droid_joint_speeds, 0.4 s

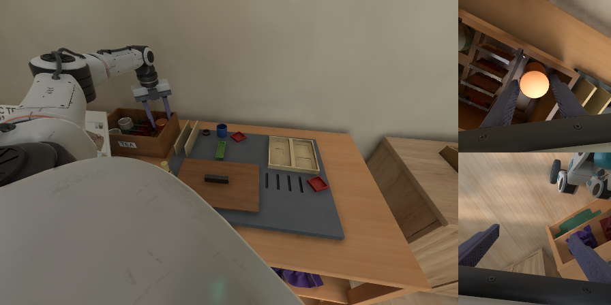R joints 13 99 25 131 -57 111 -131, 250 -351 302, 0 0 -100, 0 100 0, 128. L joints 94 81 -107 43 100 -81 -143, 337 746 84, 0 0 -100, 97 -24 0, 58. Torso joints 360. Base. Head 49 44. Camera 124 62 533, 47 54 -69, 75 -66 0

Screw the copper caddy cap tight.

[0.00, 0.00, 0.00, 0.00, 0.00, 0.00, 0.00, 0.00, 0.13, 0.02, 0.08, 0.03, -0.14, -0.15, 0.02, 0.55, 0.000, 0.000, 0.000, 0.000, 0.00, 0.00]
